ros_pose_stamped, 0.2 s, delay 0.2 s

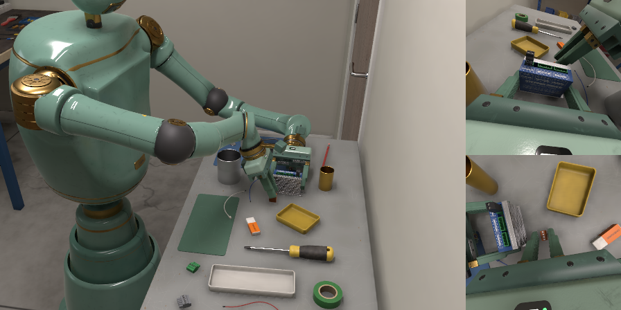R 530 46 38, 42 3 -91, 7 -100 0, 20. L 557 113 26, 8 -92 -38, -100 -9 0, 80. Base. Camera 761 -1002 801, -27 81 -52, 95 31 0
right_pose: {position: {x: 0.5300, y: 0.0461, z: 0.0376}, orientation: {x: -0.975, y: -0.037, z: -0.218, w: 0.007}}
right_gripper: {position: 0.0196}
left_pose: {position: {x: 0.5567, y: 0.1131, z: 0.0262}, orientation: {x: 0.611, y: -0.562, z: 0.412, w: 0.375}}
left_gripper: {position: 0.0797}
base: {forward: 0.0000, left: 0.0000, turn_left: 0.000}

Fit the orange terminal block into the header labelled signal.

right_pose: {position: {x: 0.5310, y: 0.0463, z: 0.0227}, orientation: {x: -0.975, y: -0.037, z: -0.218, w: 0.007}}
left_pose: {position: {x: 0.5553, y: 0.1136, z: 0.0167}, orientation: {x: 0.614, y: -0.566, z: 0.406, w: 0.370}}
left_gripper: {position: 0.0694}
base: {forward: -0.0001, left: 0.0002, turn_left: 0.000}
